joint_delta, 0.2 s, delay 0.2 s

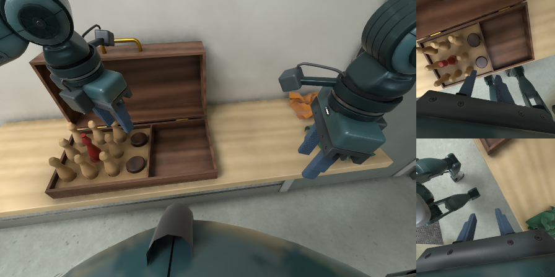R joints 75 63 -51 141 106 -106 7, 279 -213 1040, 2 8 -100, 95 -32 -1, 42. L joints 87 41 -71 114 90 -101 41, 422 134 1042, 12 -7 -99, -51 -86 0, 40. Torso joints 389. Base. Head -8 48. Camera 108 -11 1316, 66 -9 -74, -14 -99 0

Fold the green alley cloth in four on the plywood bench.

B508432499 E500500
